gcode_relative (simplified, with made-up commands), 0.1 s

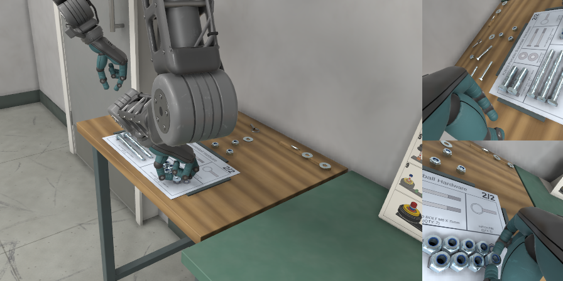R 174 -124 6, 0 0 -100, 88 -48 0, 7, tips 18 31 106, 18 61 108, 7 45 62, -10 43 56. L 182 247 129, -8 5 -100, -84 54 10, 4, tips 15 -33 124, 16 -61 126, 6 -44 74, -10 -40 66. Base. Camera -296 -847 568, 55 70 -46, 80 -59 5

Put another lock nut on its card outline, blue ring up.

T1 G91 G1 X0.0 Y0.0 Z0.0 A0.0 B0.0 C0.0 S0.0
